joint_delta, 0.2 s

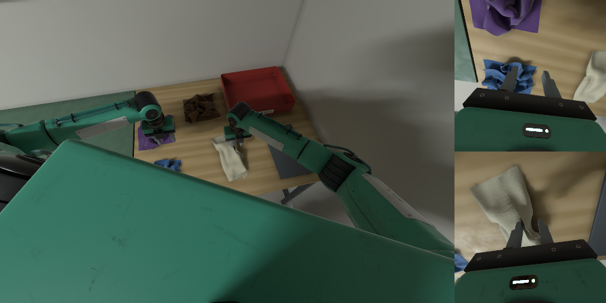R joints 50 0 -80 70 50 -85 40, 530 111 58, 0 0 -100, 49 -87 0, 32. L joints 12 66 -37 118 58 -83 70, 413 391 130, -1 1 -100, 49 -87 -1, 50. Torso joints 787. Base. Head 18 62. Camera 116 23 779, 44 14 -88, 31 -95 0

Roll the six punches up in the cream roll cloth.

R494507498507496504502500 E499500
